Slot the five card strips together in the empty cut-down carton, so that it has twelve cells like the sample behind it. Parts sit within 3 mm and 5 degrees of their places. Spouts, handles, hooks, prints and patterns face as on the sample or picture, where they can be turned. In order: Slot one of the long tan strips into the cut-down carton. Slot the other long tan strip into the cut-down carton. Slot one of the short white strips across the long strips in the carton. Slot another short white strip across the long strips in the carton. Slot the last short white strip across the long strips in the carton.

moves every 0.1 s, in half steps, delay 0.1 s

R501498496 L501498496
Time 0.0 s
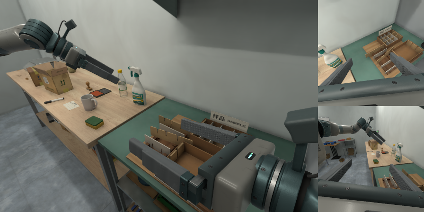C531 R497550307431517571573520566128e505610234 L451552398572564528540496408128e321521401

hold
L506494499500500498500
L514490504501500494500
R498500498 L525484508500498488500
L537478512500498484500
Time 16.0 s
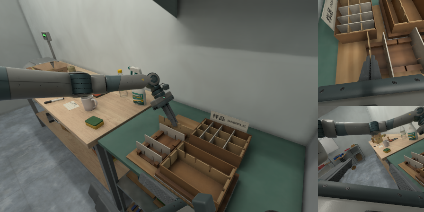C531 R471584304428513569562556554128e470622205 L516628411546581463436501423003e411559396

L498494500
L496478499
L496454499
L496420499
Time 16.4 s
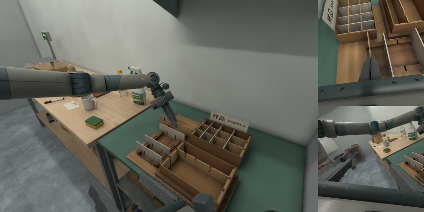C531 R471584304428513569562556554128e470622205 L516625412546581463436501423002e410558397

L494392497
L496378483
L500384462
L507418426
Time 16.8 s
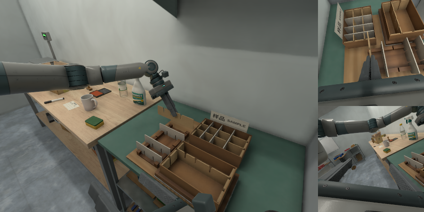C531 R471584304428513569562556554128e470622205 L515610411546581463437501423002e406552401

L512456393
L518486369
L519498361
L519502361
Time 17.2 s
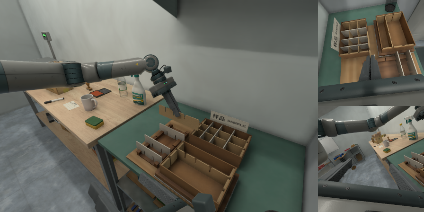C531 R471584304428513569562556554128e470622205 L518602393546581463437501423002e403550403

L519502361
L519504359
L519502359
L519502361
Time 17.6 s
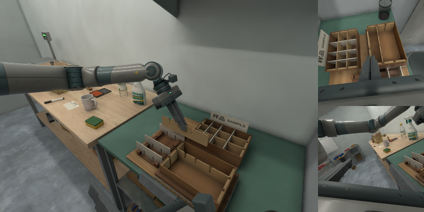C531 R471584304428513569562556554128e470622205 L522603370546581463436501423002e405553401

L519502361
L518504365
L518508371
L513516401
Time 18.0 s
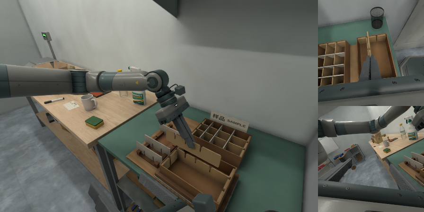C531 R471584304428513569562556554128e470622205 L525604347546581463436501423002e412556397

L506522432
L501518466
hold
hold
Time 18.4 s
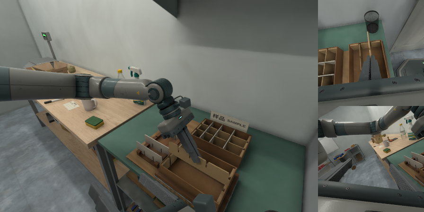C531 R471584303428513569562556554128e470622205 L527607335546581463436501423002e417560393

hold
L498498498
hold
L498500498
L498504500498502500500
L496510499
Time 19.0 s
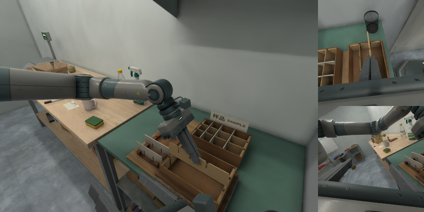C531 R471584304428513569562556554128e470622205 L527607335546581463436500423002e418560392

L496516499
L496524499
L498534500
L498540500
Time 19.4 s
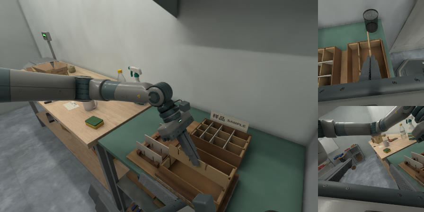C531 R471584304428513569562556554128e470622205 L527611335546580461436500424002e417562392

L498542500
L498544500
L498544498
L498544500
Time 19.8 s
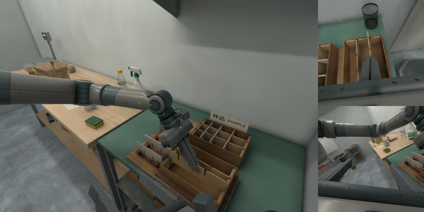C531 R471584304428513569562556554128e470622205 L527618335545580461436500424002e416565390

L498540500
L498536500
L498528500
L498518500
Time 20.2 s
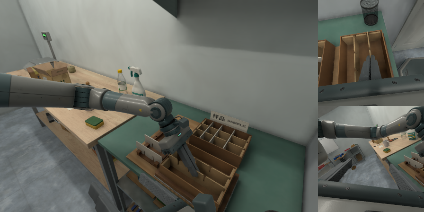C531 R471584304428513569562556554128e470622205 L527625335546580461435500424002e415569388

hold
hold
hold
L496500499500500500515
hold
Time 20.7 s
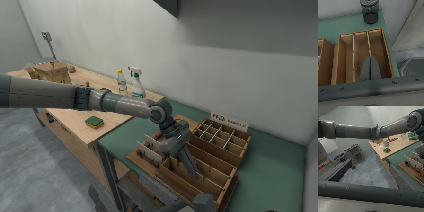C531 R471584303428513569562556554128e470622205 L527627335546580462436500424002e415570388

hold
L498498498
L498494498
L498480498
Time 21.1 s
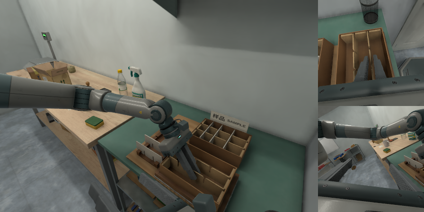C531 R471584304428513569562556554128e470622205 L527627335545580462436500424017e415570388

L496460501500500500507
L482436511
L464424525502500502500
L435438545503500505500
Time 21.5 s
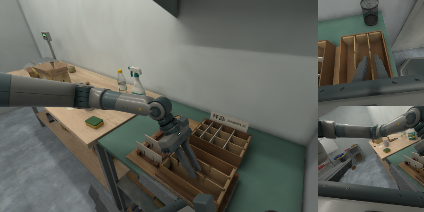C531 R471584303428513569562556554128e470622205 L526622336545580462436500423024e415568389

L410466561505500505500
L392490571505500507500
L386500574505500507500e398474547
L385502576505500507500
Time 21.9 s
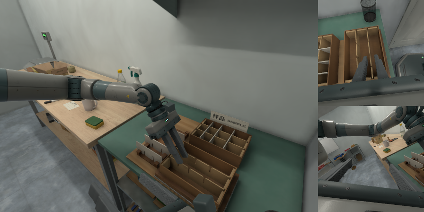C531 R471584303428513569562556554128e470622205 L513615345544582464436500423024e404562397

L389502576505500507500
L392506573505500507500
L399510568505500507500
L421518553505500507500
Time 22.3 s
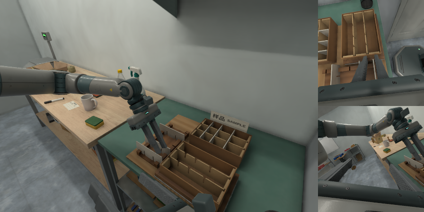C531 R471584304428513569562556554128e470622205 L494615358541585467436500423024e385558404

L447524532
L474522514
L489512504
hold
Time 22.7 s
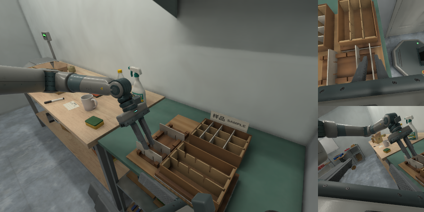C531 R471584304428513569562556554128e470622205 L483619365538587468436500423024e375557405

hold
hold
L500508498
L500518498
L500534498
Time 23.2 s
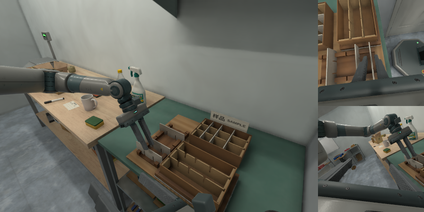C531 R471584304428513569562556554128e470622205 L483620365538587469436500423024e374557405

L500540500
L498540500
L498534500
hold
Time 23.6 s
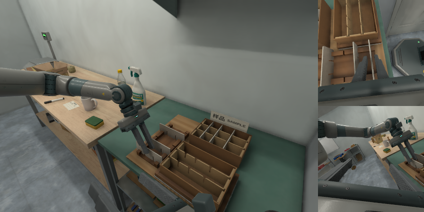C531 R471584304428513569562556554128e470622205 L483626366538587468436500423024e374560404

L500508498
hold
L498500498500500500476
hold
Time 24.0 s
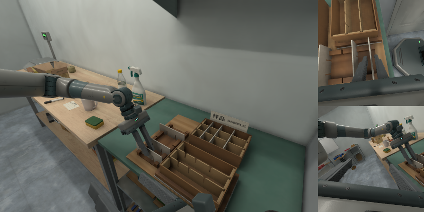C531 R471584304428513569562556554128e470622205 L483629366538587468436500423024e374561403

hold
hold
L498494498
L500478498
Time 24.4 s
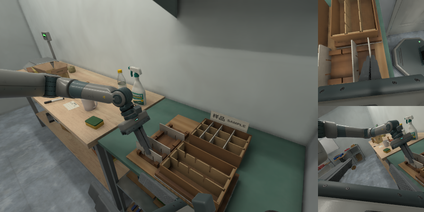C531 R471584304428513569562556554128e470622205 L483629366538587468436500423002e374561403

L500454498
L500418498
L500392498
L509378493500494500500e517442521
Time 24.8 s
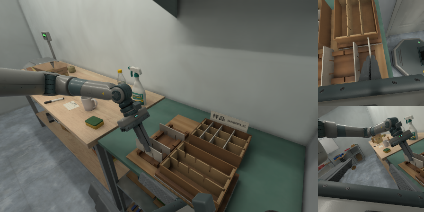C531 R471584304428513569562556554128e470622205 L483623366538587469436500423002e374559405

L520386487500484500500
L538418477500472500500
L551456471500460500500
L560486467500454500500
